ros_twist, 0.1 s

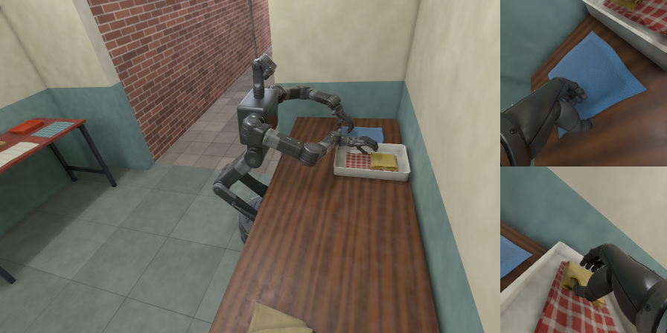R 641 44 66, 64 5 -77, 77 0 64, 42, tips 15 18 124, 21 76 125, 4 76 125, -12 77 122, -27 79 109. L 483 299 43, -14 5 -99, -99 0 14, 43, tips 15 -18 124, 21 -76 125, 4 -76 125, -12 -76 122, -28 -79 109. Base. Camera 508 -1387 986, -33 75 -58, 94 31 -13

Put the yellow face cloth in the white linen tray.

right_twist: {linear: {x: 0.021, y: 0.002, z: -0.015}, angular: {x: 0.00, y: 0.00, z: 0.00}}
right_gripper: {position: 0.043}
right_thumb: {thumb_x: 0.000, thumb_y: 0.000, thumb_z: 0.000}
right_index: {index_x: 0.000, index_y: 0.000, index_z: 0.000}
right_middle: {middle_x: 0.000, middle_y: 0.000, middle_z: 0.000}
right_ring: {ring_x: 0.000, ring_y: 0.000, ring_z: 0.000}
right_little: {little_x: 0.000, little_y: 0.000, little_z: 0.000}
left_twist: {linear: {x: 0.000, y: 0.000, z: 0.000}, angular: {x: 0.00, y: 0.00, z: 0.00}}
left_gripper: {position: 0.043}
left_thumb: {thumb_x: 0.000, thumb_y: 0.000, thumb_z: 0.000}
left_index: {index_x: 0.000, index_y: 0.000, index_z: 0.000}
left_middle: {middle_x: 0.000, middle_y: 0.000, middle_z: 0.000}
left_ring: {ring_x: 0.000, ring_y: 0.000, ring_z: 0.000}
left_little: {little_x: 0.000, little_y: 0.000, little_z: 0.000}
cmd_vel: {linear: {x: 0.000, y: 0.000}, angular: {z: 0.00}}
